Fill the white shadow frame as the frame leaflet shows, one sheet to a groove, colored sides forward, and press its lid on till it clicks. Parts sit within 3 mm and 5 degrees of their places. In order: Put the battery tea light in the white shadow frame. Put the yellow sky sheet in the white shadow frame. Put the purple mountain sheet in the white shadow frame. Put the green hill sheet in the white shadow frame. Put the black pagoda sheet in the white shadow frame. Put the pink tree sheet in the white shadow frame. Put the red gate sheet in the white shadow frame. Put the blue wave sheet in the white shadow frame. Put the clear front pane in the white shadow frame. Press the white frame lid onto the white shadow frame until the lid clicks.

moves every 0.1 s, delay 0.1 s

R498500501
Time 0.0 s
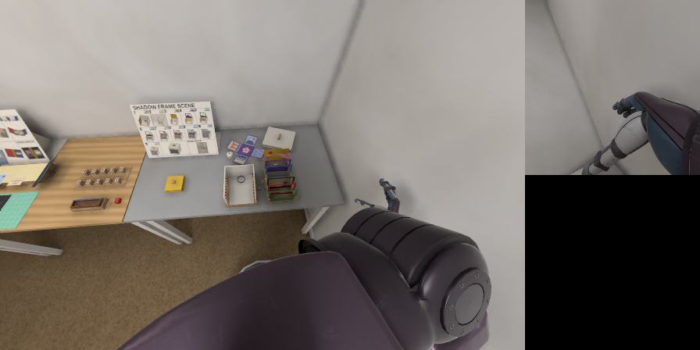C557 R588629310455521587577460550080t513490603i518589604m503590605r489590602l476588586e564605205

B501502499
B502507497
R498499500 B505515494
B508523490
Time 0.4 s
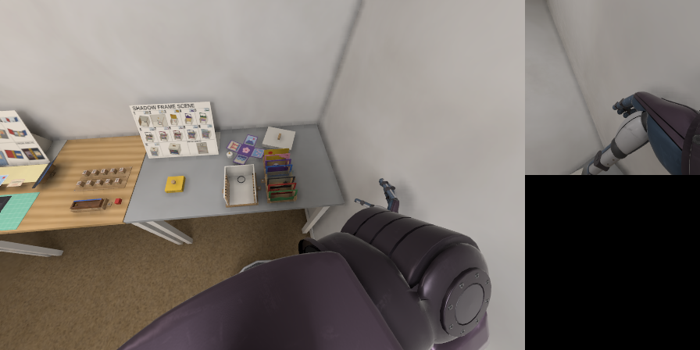C557 R587629310455521587577461550080t513490603i518589604m503590605r489590602l476588586e564605205

B511530487
B513536484
B515542482
B517549479
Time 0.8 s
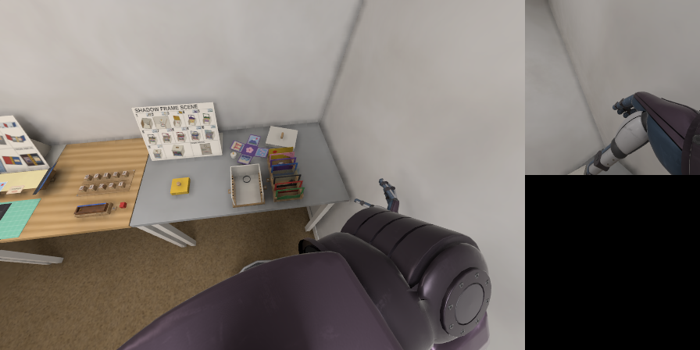C557 R587629309455521587577460550080t513490603i518589604m503590605r489590602l476588586e566605206

B519553477
B521558475
B523562473
B524565472
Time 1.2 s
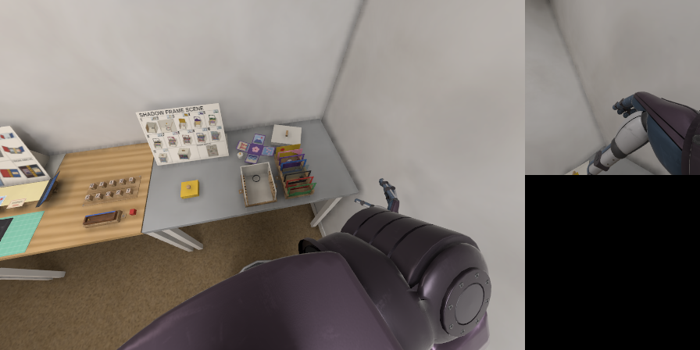C557 R587629310455521587577460550080t513490603i518589604m503590605r489590602l476588586e567605206

B525567471
B525567471
B525568470
B524567470
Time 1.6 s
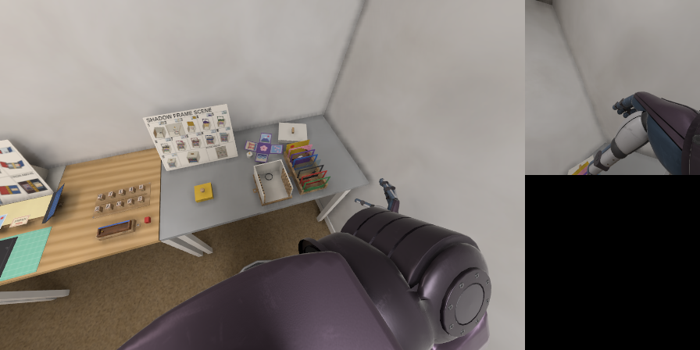C557 R588628310455521587577460550080t513490603i518589604m503590605r489590602l476588586e568605207

B524567471
B523564473
B523562473
B522558474
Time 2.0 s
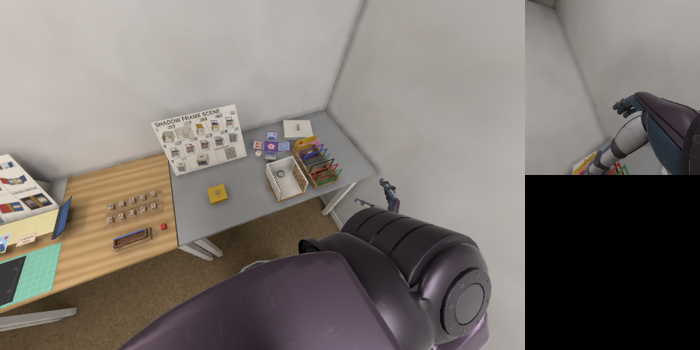C557 R588628310455521587577460550080t513490603i518589604m503590605r489590602l476588586e564605206

B520554476
B517548479
B515544481
B513537484
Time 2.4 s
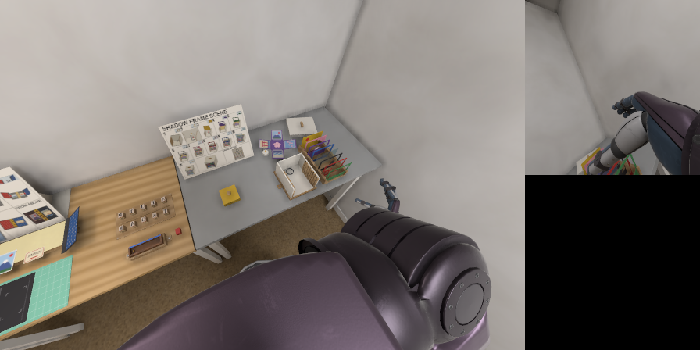C557 R588628310455521587577460550080t513490603i518589604m503590605r489590602l476588586e565605206

B511530488
B508523491
B505516493
B503508496
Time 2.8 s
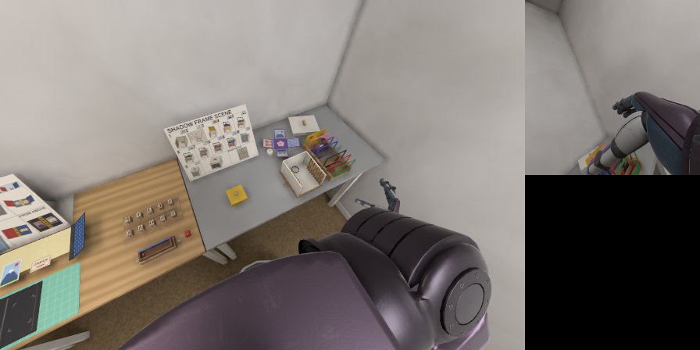C557 R588628310455521587577460550080t513490603i518589604m503590605r489590602l476588586e566605206

hold
hold
hold
hold
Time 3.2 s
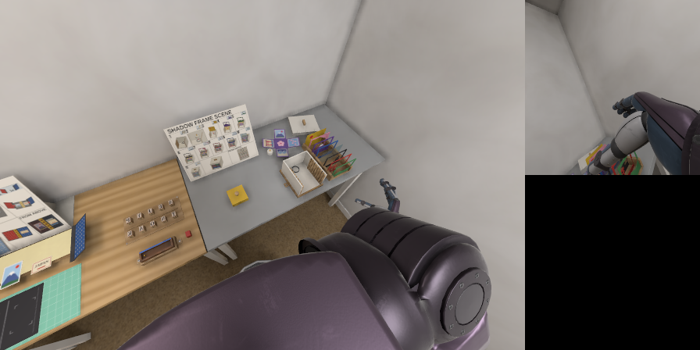C557 R588629310455521587577460550080t513490603i518589604m503590605r489590602l476588586e564605205

hold
hold
Rr500498500
Ri501500500m501500500r500479500l501492504
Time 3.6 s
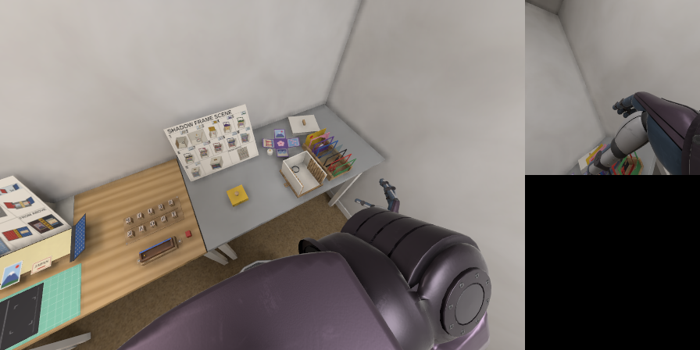C557 R588628310455521587577460550080t513490603i518589604m503590605r489590602l476588586e564605205

Ri502500500r501454487l503466504
Rm502500500r502450465l506447486
Rr502467454l505456465
Rr501489469l502478463
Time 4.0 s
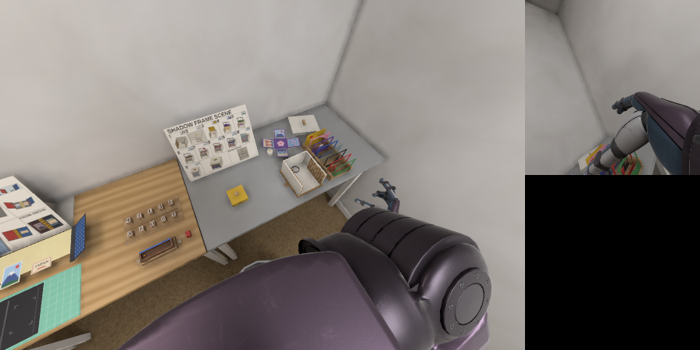C557 R588629310455521587577460550080t513490603i520589604m505590605r491539580l481543583e564605205

Rr501498486l500498478
Rr500500496l500500491
Rl501500496
R496500506500499501500
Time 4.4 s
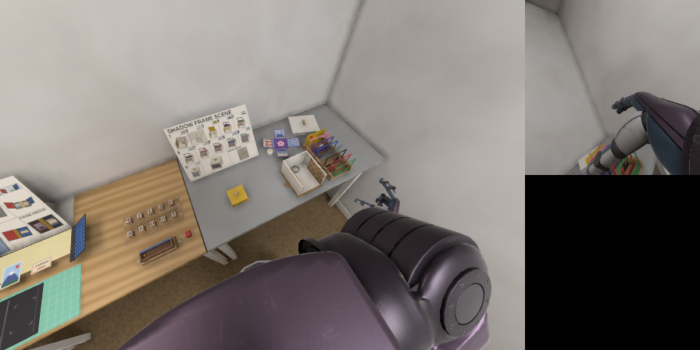C557 R588629310455521587577460550080t513489603i520589604m505590605r492534556l482533552e564605205

R491500516501498503500
R482500531501496505500
R472499547501494508500
R461496561501491510500e515518543
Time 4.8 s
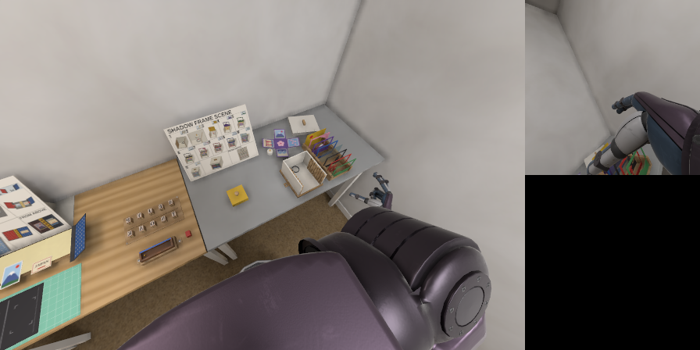C557 R584628318451518585577463552080t513489603i520589604m505590605r492534556l482532550e565607209

R451490572500488510500e518518554
R441483577499485509500e518516564
R431474581498483508500e518511574
R424466579496481505500
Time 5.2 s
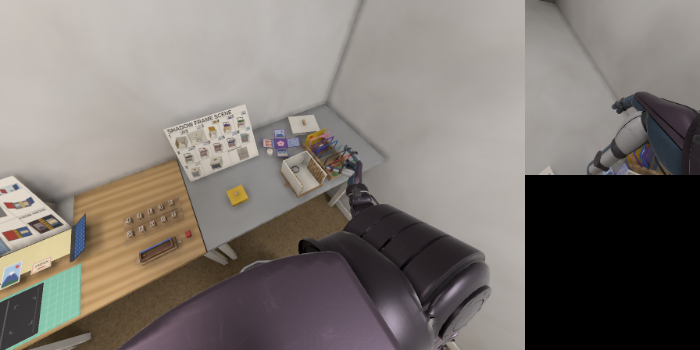C557 R564624345435509576572474565080t513489603i520589604m505590605r492534556l482532550e571614229

R423460572494479500500
R426455562493479494500
R434454552492481488500e519469583
R445454542492484483500
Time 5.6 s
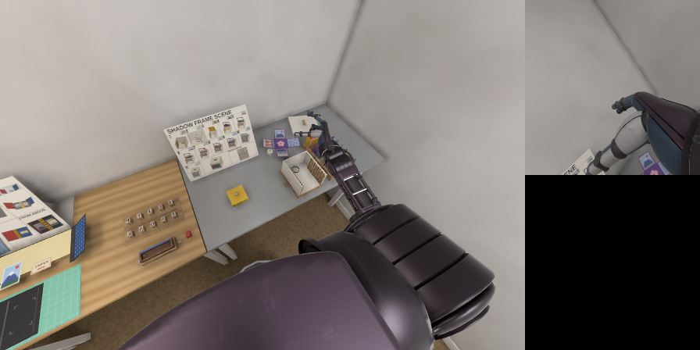C557 R535609372418515555551479583080t513489603i520589604m505590605r492534556l482532550e578613261

R460458533491487479500
R479462525491492476500
R498467519491497475500
R514470514491501475500e520438530
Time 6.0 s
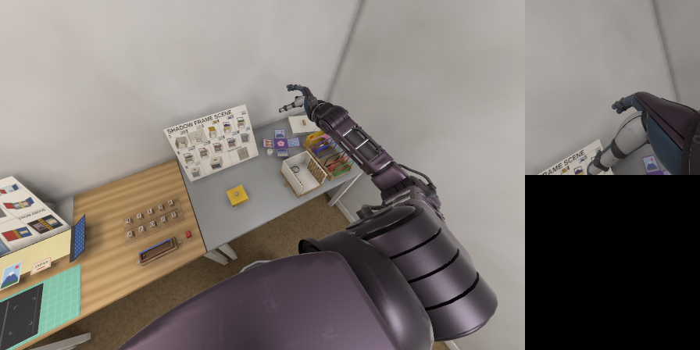C557 R522595383417539540534478592080t513489603i520589604m505590605r492534556l482532550e585595288

R526473509491504476500e520440519
R535475505491506479500e519445509
R537479502492508483500e515456502
R535483500494508486500e513464497
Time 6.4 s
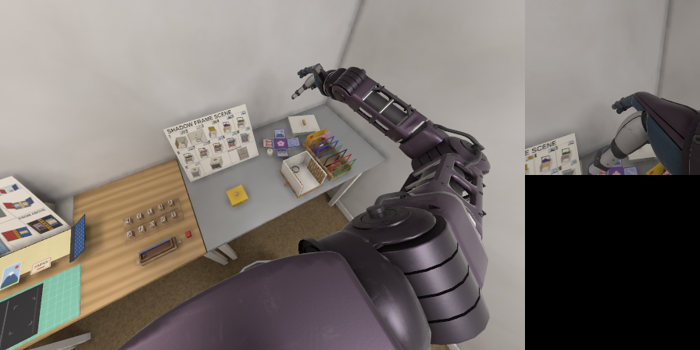C557 R533585388438570536531480593080t513489603i520589604m505590605r492534556l482532550e592573297

R529487498495507489500e510473496
R520491497497505493500e507482496
R510495498498503496500
hold
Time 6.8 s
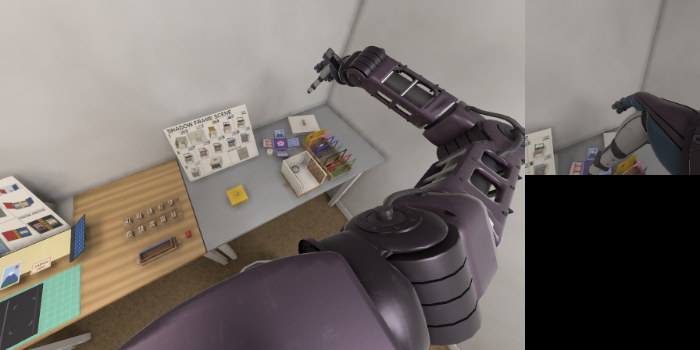C557 R544581388451579536537481591080t513489603i520589604m505590605r492534556l482532550e596561296

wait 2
R499499499
hold
R499501499
R499504499e500505500
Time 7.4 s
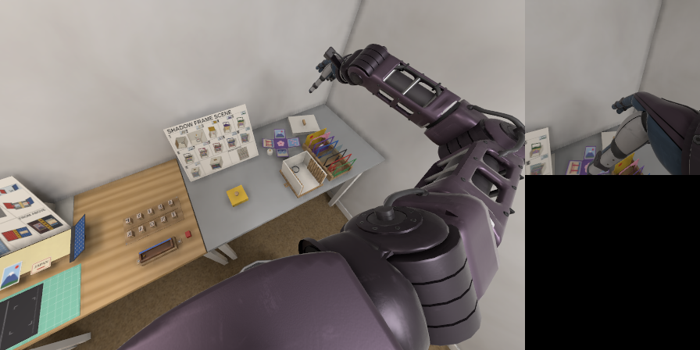C557 R545581387452580536537481591080t513489603i520589604m505590605r492534556l482532550e596561295

R499509499e501508499
R499513499e501513499
R499516499e500516500
R498520499e500520500
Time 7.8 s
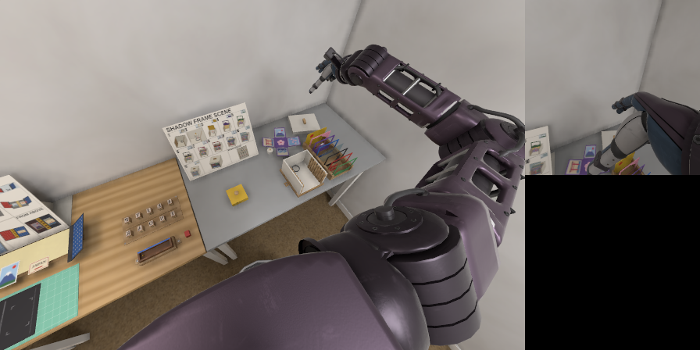C557 R545581387452580536537481591080t513489603i520589604m505590605r492534556l482532550e596561295

R498523499e500522500
R499526499e501524499
R499528499e501525499
R499527499e501525499
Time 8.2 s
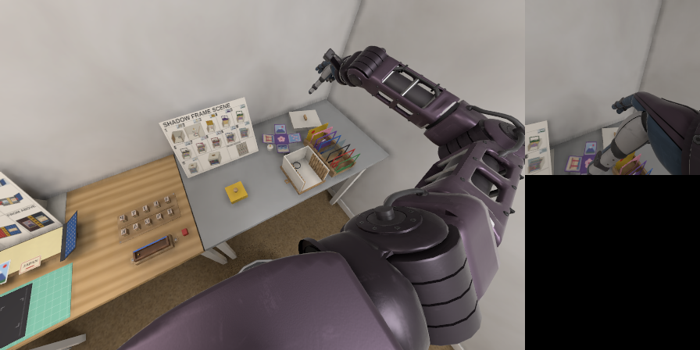C557 R545582387452580536537481591080t513489603i520589604m505590605r492534556l482532550e596561295

R499526499e500525500
R499524499e500525500
R499523499e500525500
R499524499e500524500
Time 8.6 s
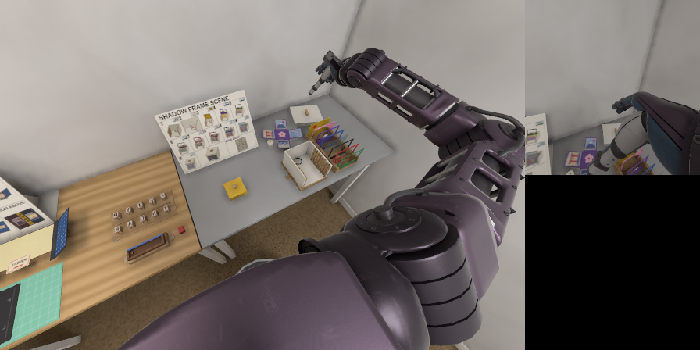C557 R545582387452580536537481591080t513489603i520589604m505590605r492534556l482532550e596561295

R499523499e500523500
R499523499e500523500
R499522499e500523500
R498522499e500523500
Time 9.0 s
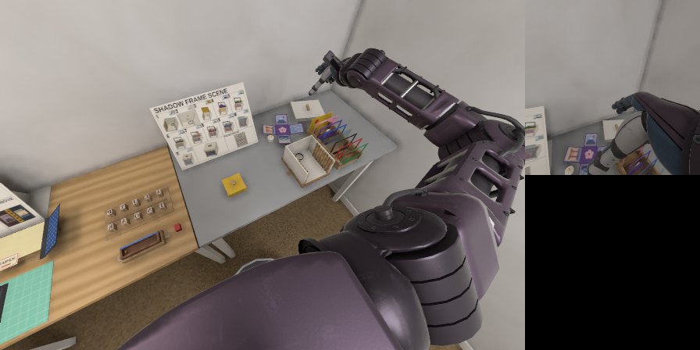C557 R545582387452580536537481591080t513489603i520589604m505590605r492534556l482532550e596561295

R499520500e500521500
R499521500e500521500
R499521499e501520499
R499521499e501521499
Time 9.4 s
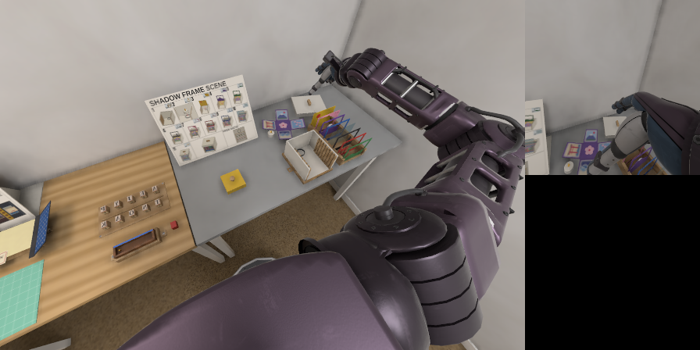C557 R545583388452580536537481591080t513489603i520589604m505590605r492534556l482532550e596561295

R499521499e500522500
R499521499e500522500
R499523499e500523500
R499522499e500523500
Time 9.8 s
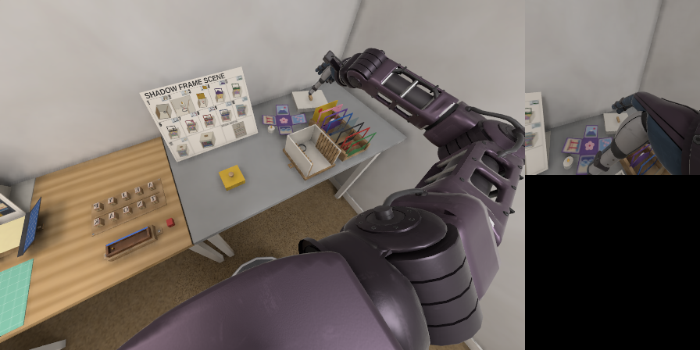C557 R545583388452580536537481591080t513489603i520589604m505590605r492534556l482532550e596561295

R499521499e500522500
R499520499e500521500
R499521499e500521500
R499521499e500521500
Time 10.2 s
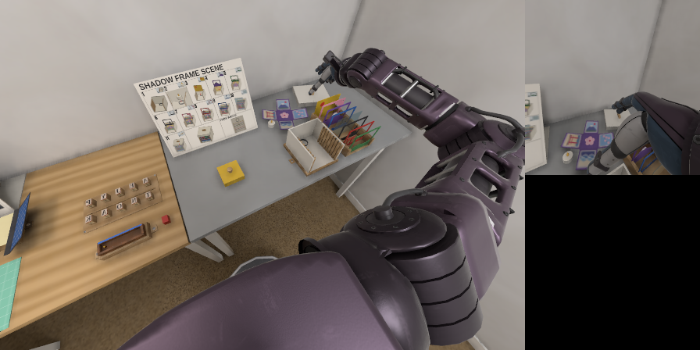C557 R545582387452580536537481591080t513489603i520589604m505590605r492534556l482532550e596561295

R499522500e500521500
R499520500e500520500
R499518499e500519500
R499518499e501519499
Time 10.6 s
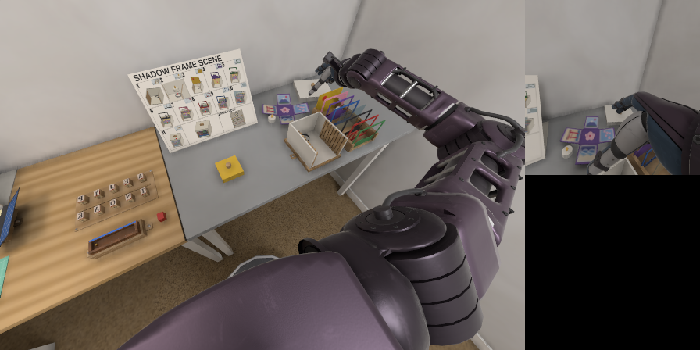C557 R545583388452580536537481591080t513489603i520589604m505590605r492534556l482532550e596562295

R499520499e501520500
R499523499e500523500
R499522499e500523500
R499522499e500522500
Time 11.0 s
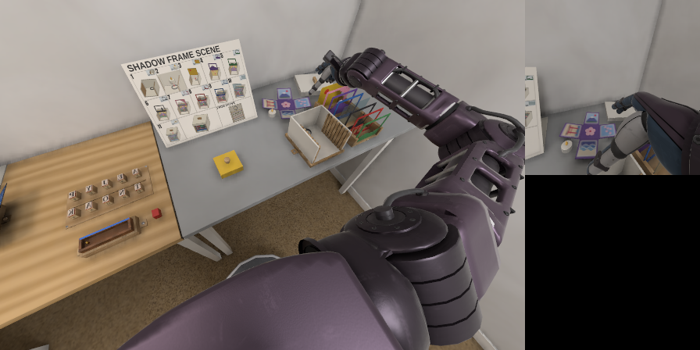C557 R545582388451580536537481591080t513489603i520589604m505590605r492534556l482532550e596561295

R499521499e500521500
R499520499e500521500
R499517500e500520500
R499513500e500519500
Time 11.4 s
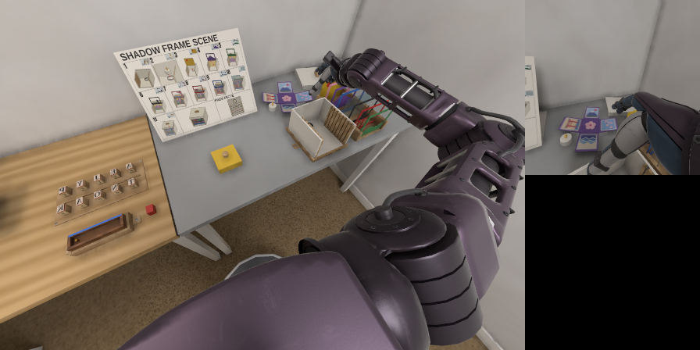C557 R545583387452580536537481591080t513489603i520589604m505590605r492534556l482532550e596561295

R499509499e500513500
R499505499e501507499
hold
hold
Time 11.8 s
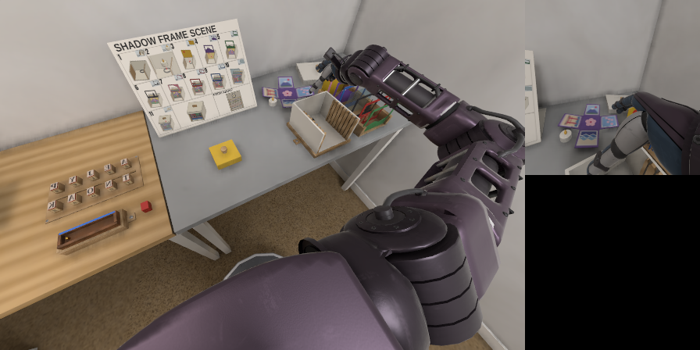C557 R545581387451580536537481591080t513489603i520589604m505590605r492534556l482532550e596561295

hold
R489506509499504501500t500505501i500493501m500494500
R478512519497509502500t500512501i500485501m500488500
R466519528496513503500t500512501m500488500
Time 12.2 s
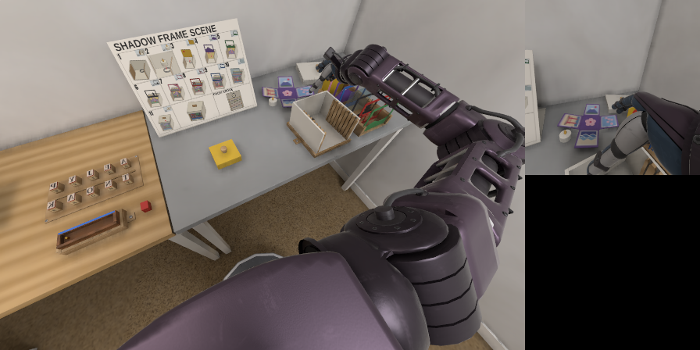C557 R544581389452580537539482590080t513490604i520587605m505588605r492534556l482532550e595563297

R462524531495516504500t500512500i500490500m500488500
R462530531495517504500t500506500i500498500m500497500r500500499
R464535529495518504500t501521499i500490500m500490499r500500498l500500498
R467540526495518503500t500507500i500497500m500497500r500499500l500501500
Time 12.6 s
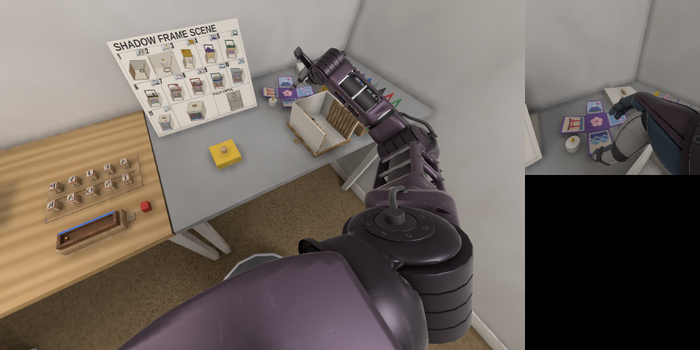C557 R531590400455580540556490582056t513505604i520573605m505574605r492534556l482532550e576577310

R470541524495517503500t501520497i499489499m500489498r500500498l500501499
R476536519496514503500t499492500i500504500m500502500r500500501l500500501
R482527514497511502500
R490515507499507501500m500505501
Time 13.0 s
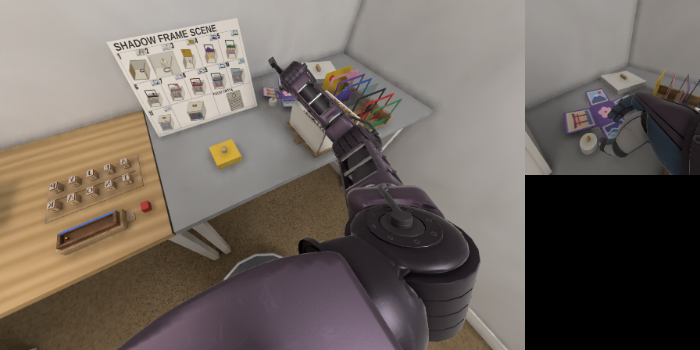C557 R520606410460581543573499569033t513520604i519565605m505567604r492534554l482533549e556584317

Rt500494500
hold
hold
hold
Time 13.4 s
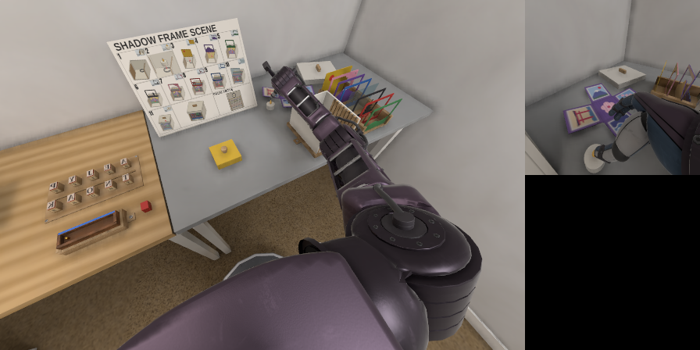C557 R518610412462581545577501564051t512508604i520572606m505572605r492534555l482533550e550584319

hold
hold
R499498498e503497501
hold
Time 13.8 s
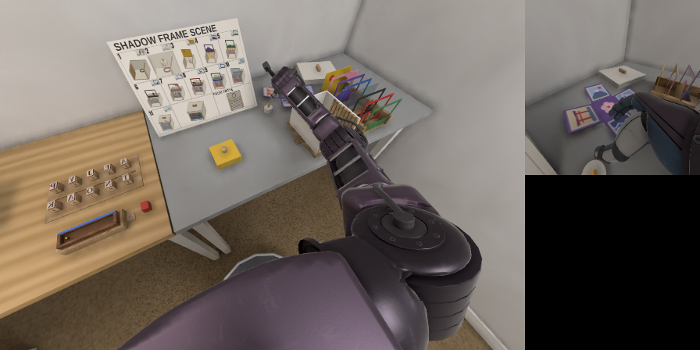C557 R518610412462581545577501564052t512507604i520572606m505572605r492534555l482533550e550584319

hold
hold
R495499485
R489499473
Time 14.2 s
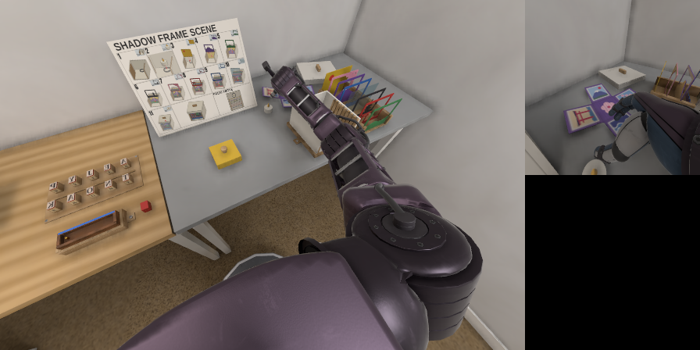C557 R517609412462581545577500564052t512507604i520572606m505572605r492534555l482533550e551583319

R487499467
R488499471
R493500482
R496500492
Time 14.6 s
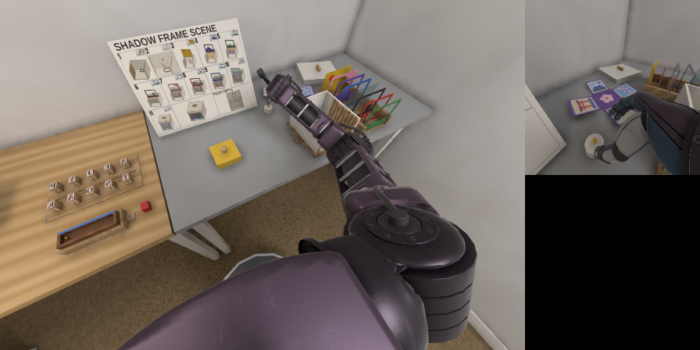C557 R513609401462581545577500564052t512507604i520572606m505572605r492534555l482533550e555588316

R499499498
hold
hold
R496507503t500501500i500499500m500499500
R492516507
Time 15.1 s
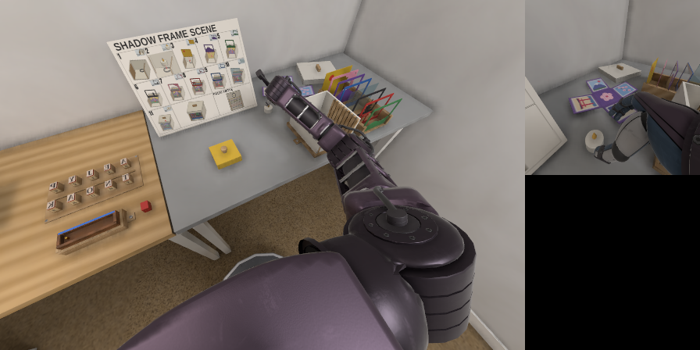C557 R513609400462581545577500564052t512507604i520572606m505572605r492534555l482533550e555588315

R489523509
R490524509
R492521507
R495515504
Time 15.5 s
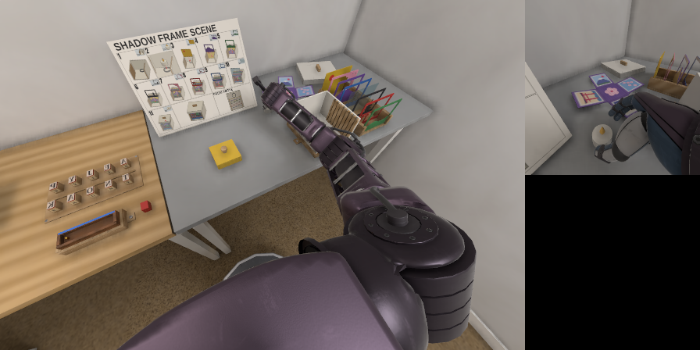C557 R509617404462581545577501564050t513508604i520571606m505571605r492534555l482533550e550590315

R497507501
R499502500
hold
Rt500505500i500495500m500495500
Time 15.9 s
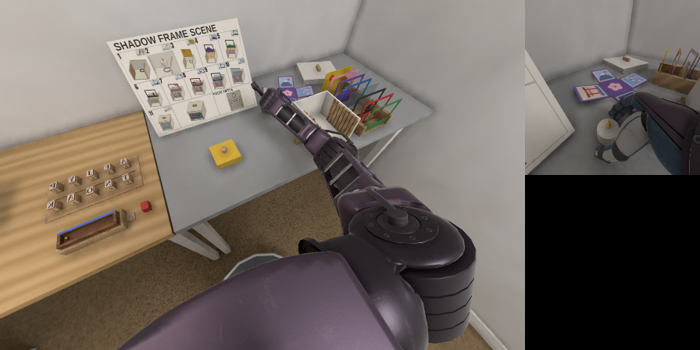C557 R508621405462581545577501564050t513508604i520571606m505571605r492534555l482533550e547591315

hold
Rt500505500m500495500
Rt500504500i500495500m500495500
Rt500504500i500495500m500495500
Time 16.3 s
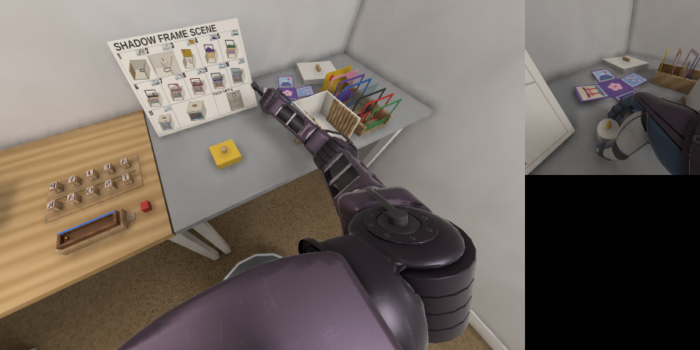C557 R508621405462581545577500564041t513512604i520566606m505566605r492534555l482533550e547591315

Rt500504500i500495500m500495500
Rt500504500i500494500m500495500
Rt500504500i500494500m500495500
Rt500501500i500499500m500499500
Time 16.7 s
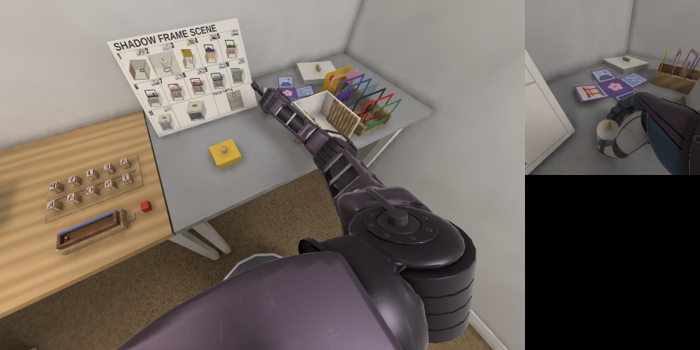C557 R508621405462581545577500564032t513516605i520561606m505561605r492534555l482533550e547591315

Rt500506499i500498499m500498499r500500499l500500499
Rt501509499i500497499m500498499r500500497l501500498
hold
Rt501509499i499495499m500496499l501500498
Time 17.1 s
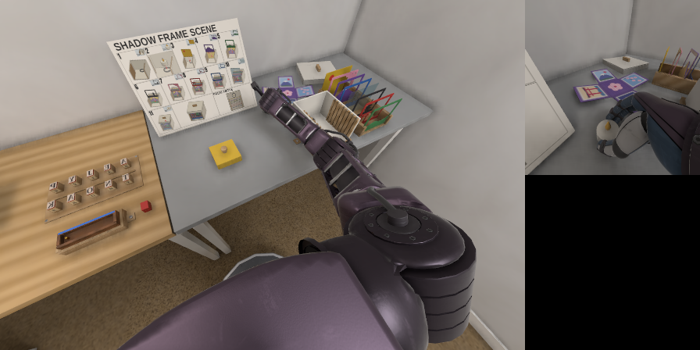C557 R508621405462581545577500564031t513516605i520560605m505560605r492534554l482533549e547591315

Rr500500498l500500498
Rr500500498
Rr500500498l500500498
R500494499
R500484499t500508498r500501498l501501498
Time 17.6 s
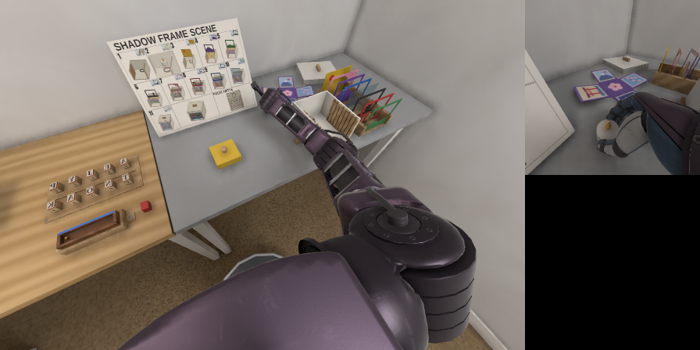C557 R508621405462581545577500564030t513517605i520560605m506560605r492534551l482533547e547591315

R502472498e509489505
R506462496500499500500
R513456492500497500500
R520450489500495500500r500501499l500501499
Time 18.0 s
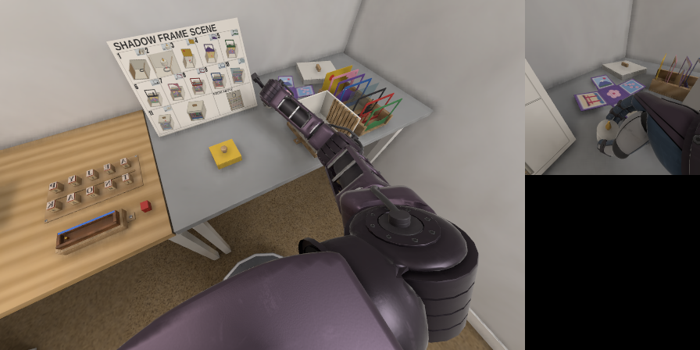C557 R509614405462581545577500564030t513516604i520560605m506560605r492534549l483534545e550588317

R526448486500494500500e537476500
R528448486500493500500e543465499
R530451484500493500500e547458496
R534454482500492500500e549458489
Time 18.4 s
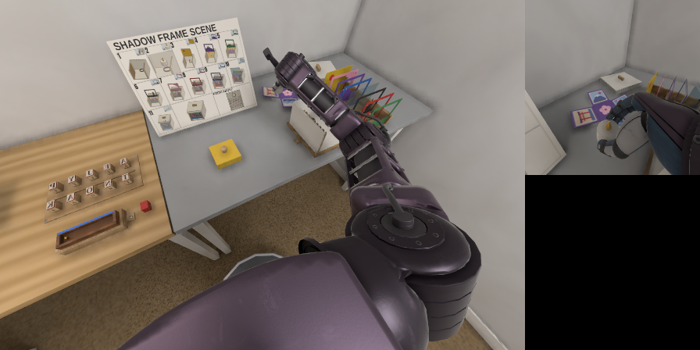C557 R518593400459581542572500570030t513516604i520560605m506560605r492535548l482535544e563579317

R541466478499492500500e551464480
R547481476499492500500
R549500475499492500500
R547516475500492500500
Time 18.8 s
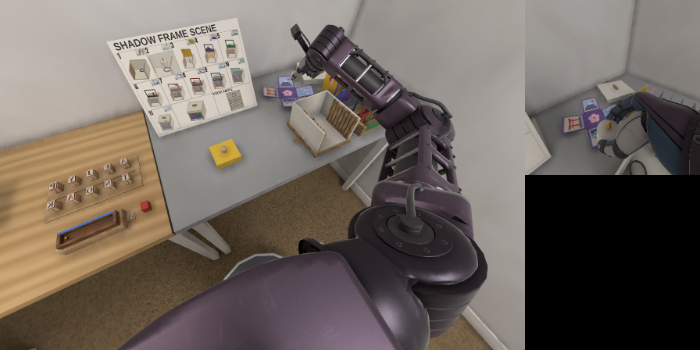C557 R533580392455581538564500577030t513516604i520560605m506560605r492535548l482535544e582565310

R538530480500494500500
R524540487
R511547493
R503549497499499500500
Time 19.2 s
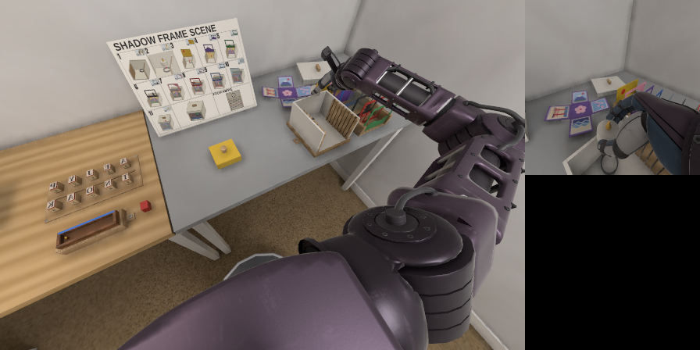C557 R548589385452581534558500581030t513516604i520560605m506560605r492535548l482535544e596559297

R500545499
R499538499
R499530499
R499524499
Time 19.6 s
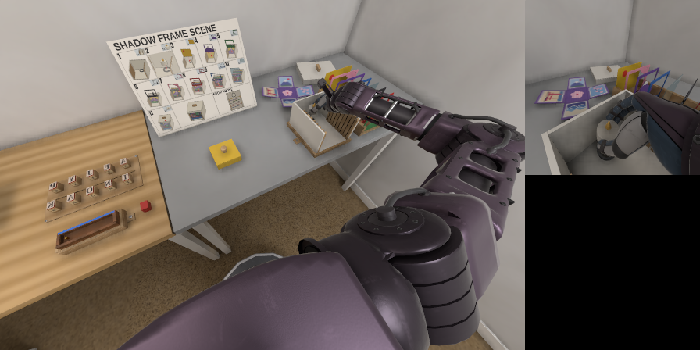C557 R549607384451581533557501582030t513516604i520560605m506560605r492535548l482535544e596563295

R499517500
R500509499
hold
hold
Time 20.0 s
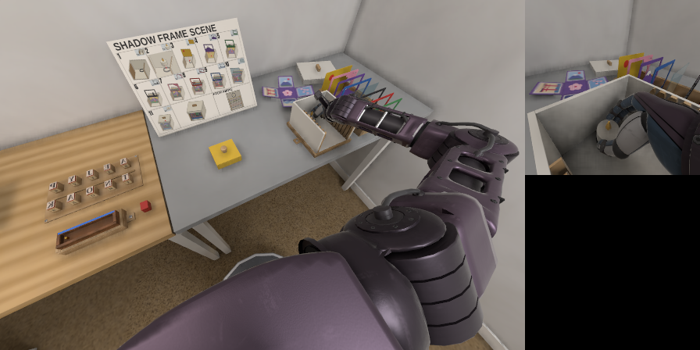C557 R549614384451581533557501582030t513516604i520560605m506560605r492535548l482535544e595566296

hold
R500500501
R501501502
R501502501
R500502500
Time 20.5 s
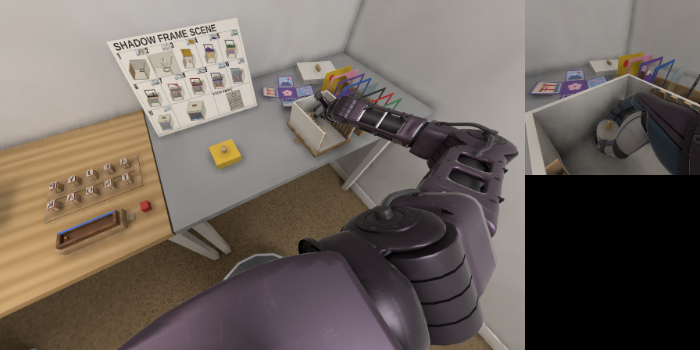C557 R549615384452581533557501582030t513516604i520560605m506560605r492535548l482535544e595566296

R499503499
R499504499
R499504499
R499504499t501506499i500497499
